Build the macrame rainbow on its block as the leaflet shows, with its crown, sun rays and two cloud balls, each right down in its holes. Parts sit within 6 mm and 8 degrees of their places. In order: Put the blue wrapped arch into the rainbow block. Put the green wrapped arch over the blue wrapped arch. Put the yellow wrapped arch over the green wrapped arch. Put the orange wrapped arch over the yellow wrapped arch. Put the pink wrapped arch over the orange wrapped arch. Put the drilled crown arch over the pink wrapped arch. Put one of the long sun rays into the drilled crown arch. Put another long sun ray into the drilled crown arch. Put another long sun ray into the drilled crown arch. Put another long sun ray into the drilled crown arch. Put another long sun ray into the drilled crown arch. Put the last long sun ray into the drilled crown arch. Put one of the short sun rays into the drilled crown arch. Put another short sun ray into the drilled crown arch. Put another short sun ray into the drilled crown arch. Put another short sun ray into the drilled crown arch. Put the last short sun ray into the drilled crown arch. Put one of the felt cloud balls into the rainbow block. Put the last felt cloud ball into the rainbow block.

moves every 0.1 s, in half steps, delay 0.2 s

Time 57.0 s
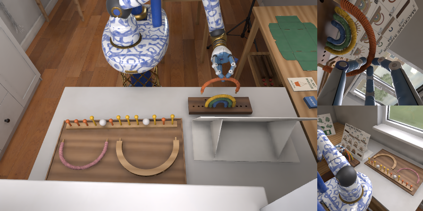C554 R563666405498515401500401485014t500482647i512506645m489506646e529583464

R496506480
R498502491
hold
hold
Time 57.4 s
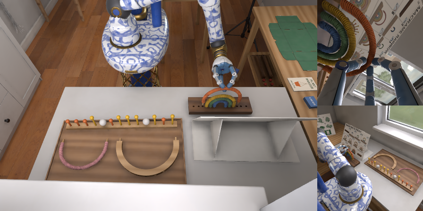C554 R563670397498510401500400490014t500482647i512506645m489506646e532589461

hold
hold
R500506500
R500512500498502501500
R500510500
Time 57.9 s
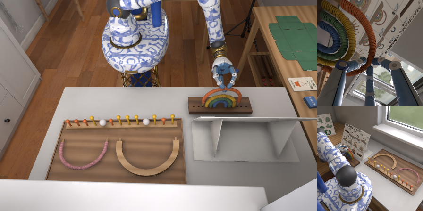C554 R563670396498510401500401490014t500482647i512506645m489506646e531589461

R500506500497502500500
hold
hold
R500500500
